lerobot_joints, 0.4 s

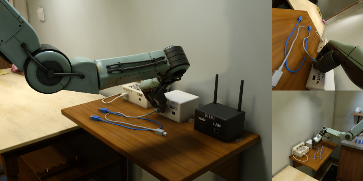R joints 23 29 64 48 -82 -114, 712 -96 42, 45 2 -89, 16 98 10, 1, tips 21 42 148, 21 72 149, 8 54 76, -14 52 67. Torso joints 786. Camera -55 -674 424, 71 63 -32, 66 -75 -1
{"j1.pos": 23.1, "j2.pos": 29.0, "j3.pos": 64.0, "j4.pos": 48.1, "j5.pos": -81.6, "j6.pos": -113.8, "grip.pos": 1, "thumb_x.pos": 21.1, "thumb_y.pos": 42.3, "thumb_z.pos": 148.0, "index_x.pos": 21.3, "index_y.pos": 71.7, "index_z.pos": 149.5, "middle_x.pos": 8.3, "middle_y.pos": 54.0, "middle_z.pos": 75.5, "ring_x.pos": -14.2, "ring_y.pos": 51.5, "ring_z.pos": 66.9, "t1.pos": 785.5}

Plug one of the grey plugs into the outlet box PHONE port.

{"j1.pos": 22.3, "j2.pos": 25.7, "j3.pos": 68.8, "j4.pos": 46.8, "j5.pos": -78.6, "j6.pos": -109.5, "grip.pos": 0, "thumb_x.pos": 21.1, "thumb_y.pos": 58.2, "thumb_z.pos": 143.2, "index_x.pos": 23.3, "index_y.pos": 57.0, "index_z.pos": 144.7, "middle_x.pos": 8.2, "middle_y.pos": 53.9, "middle_z.pos": 75.9, "ring_x.pos": -14.3, "ring_y.pos": 51.5, "ring_z.pos": 66.8, "t1.pos": 785.5}
